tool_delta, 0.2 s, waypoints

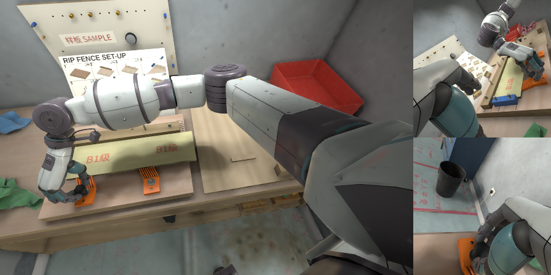R -409 565 213, 1 100 1, -43 1 -90, 22, tips 21 38 152, 34 81 154, 9 79 154. L -710 415 187, 26 94 23, -71 35 -62, 119, tips 21 14 152, 30 -130 154, 6 -130 154. Base. Head -27 54. Camera 655, 0 81 59, 100 0 0

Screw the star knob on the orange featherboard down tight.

R502501499499500540484t505534487i497483495m499485494 L501499499500500500500i500500500m500500500 B500500500 E500500
